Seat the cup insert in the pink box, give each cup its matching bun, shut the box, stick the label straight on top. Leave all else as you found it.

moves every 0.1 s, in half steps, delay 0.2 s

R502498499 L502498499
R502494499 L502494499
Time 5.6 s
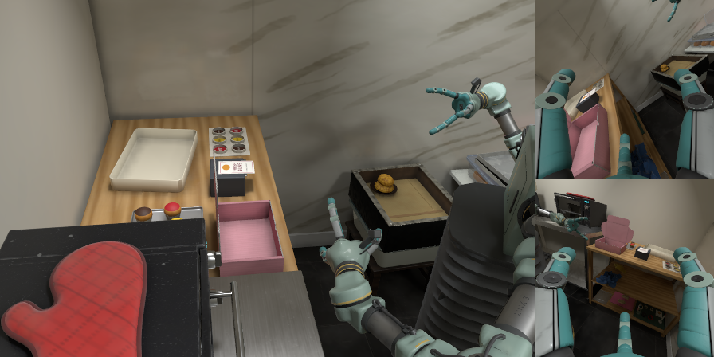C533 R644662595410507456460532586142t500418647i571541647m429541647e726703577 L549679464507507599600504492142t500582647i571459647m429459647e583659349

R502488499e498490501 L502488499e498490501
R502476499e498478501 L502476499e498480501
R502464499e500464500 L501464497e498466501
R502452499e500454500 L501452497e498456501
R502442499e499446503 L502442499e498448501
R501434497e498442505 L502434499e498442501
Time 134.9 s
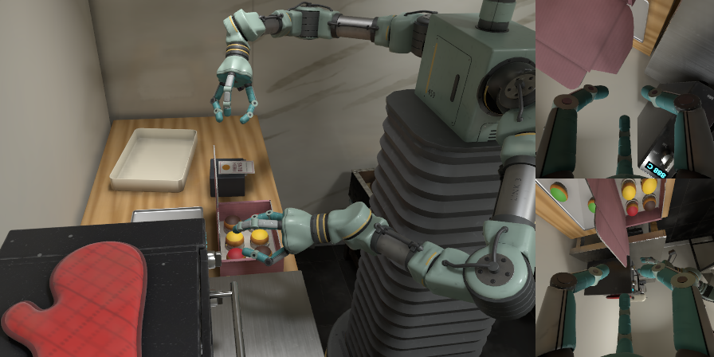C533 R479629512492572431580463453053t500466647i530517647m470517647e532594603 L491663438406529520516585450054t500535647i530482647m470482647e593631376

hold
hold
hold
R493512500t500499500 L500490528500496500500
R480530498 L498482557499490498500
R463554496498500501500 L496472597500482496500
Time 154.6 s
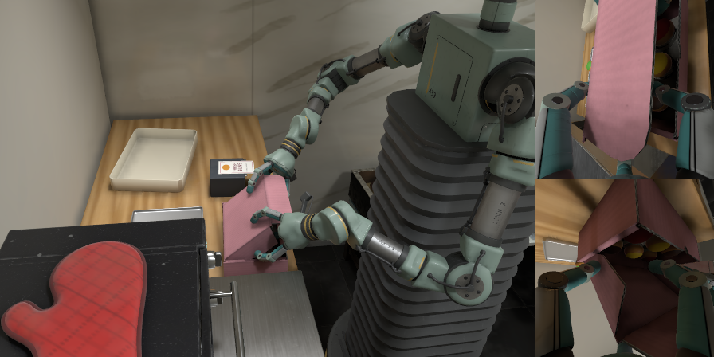C533 R497692513446559440542457420077t500454647i541523647m459523647e558640611 L502692471434558547573538556079t500547647i541476647m459475647e606673419

R502496499
L503498498m502503500
L511490487494500501500m502504500
Rt500500499 L519482473487498505500i496503500
Rt500499500 L523476459479496508500
L521472453476494510500m500499500
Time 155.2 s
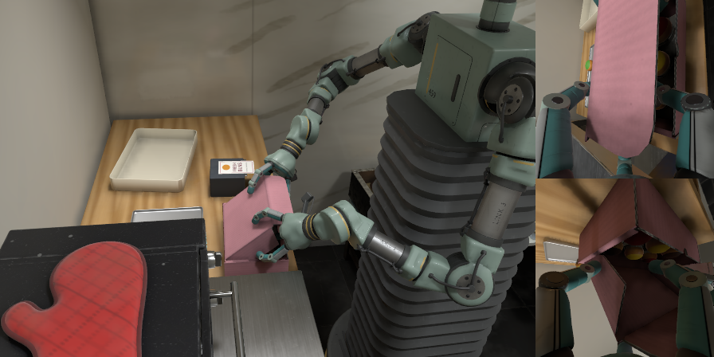C533 R497692513446559440542457420077t500455646i541523647m459523647e558640611 L503691469433560545573540555076t500547647i540477647m460478647e607673418

L519472450474494508500m499498500
L515474450473492506500
L510478450475492505500i500500499
L508480454474490503500i502499500
L504482456478494501500i503498500
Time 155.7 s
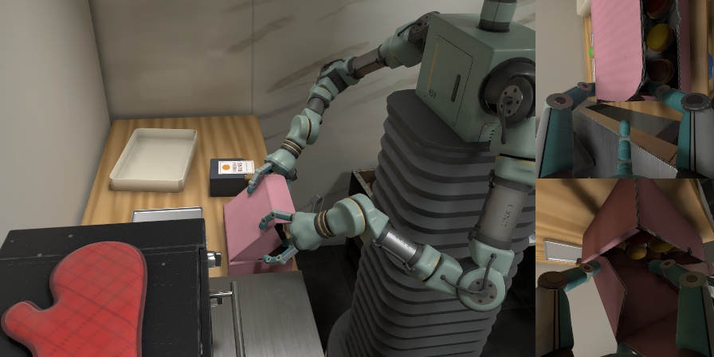C533 R497692513446559440542457420078t500453647i541523647m458523647e558640611 L506687459428563530568554550075t500547647i537479647m460477647e610672415

L503478461484498496500i503498500
Rm502500500 L497468471493506488500
L495452487504512479500
L492430509514516473500
L489408529521518469500
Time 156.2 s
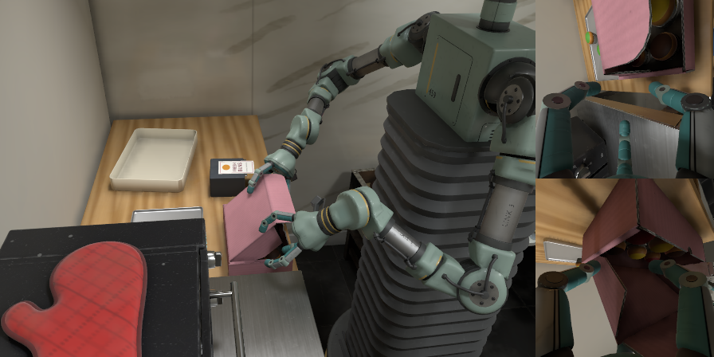C533 R497692513446559440542457420078t500453647i541523647m458524647e558640611 L507682452431569524571555545077t500547647i540477646m460477647e606669410

Rm503500499 L488392551528518468500
L487388565530516469500
L490402575528512472500
Rm503500500 L492426578522508478500e414456520
L499468586508508486500e436480544
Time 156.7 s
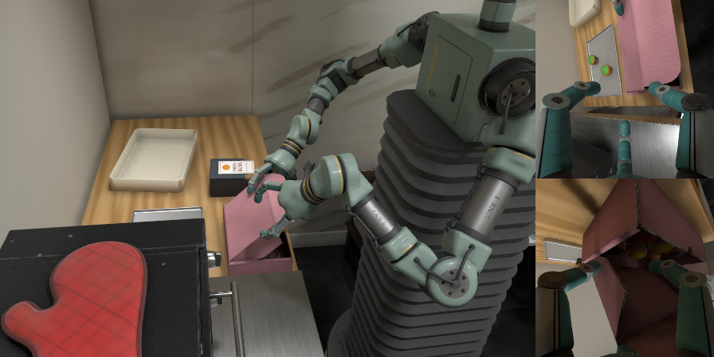C533 R497692513446559440542457420078t500453647i541523647m459524646e558640611 L504662462451575544585530544077t500547647i541477646m460477647e583656404

L505508596493508495500e452502565
L508538609478508501500e459514584
L509554615466510506500e460520599
Rm504499500 L507556607465510507500
L507554591469508506500
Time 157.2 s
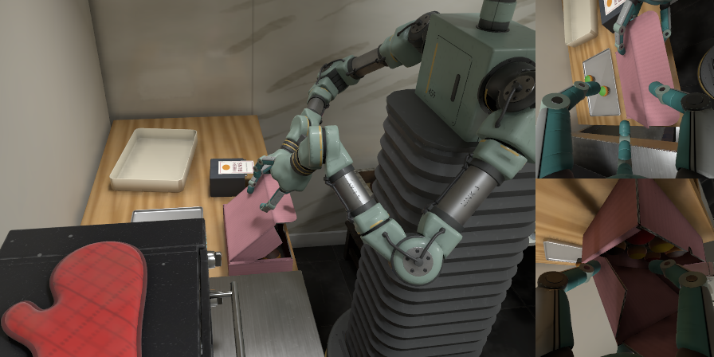C533 R497692513446559440542457420078t500453647i541523647m459524646e558640611 L504663482457580542589528537077t500547647i541477646m460477647e572655417

L503548561479506503500
L500546532
L499544510497504499500
L498542501
Rm501499500 L498528497502502499500t500501500
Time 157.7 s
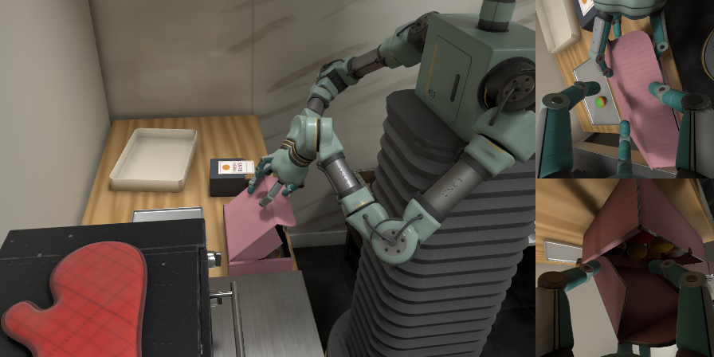C533 R497692514446559440542457420077t500453647i541523647m461524647e558640611 L504674495457585532589534529077t500546647i541477646m460477647e570658429

Rm498500500
L501504497
hold
hold
hold
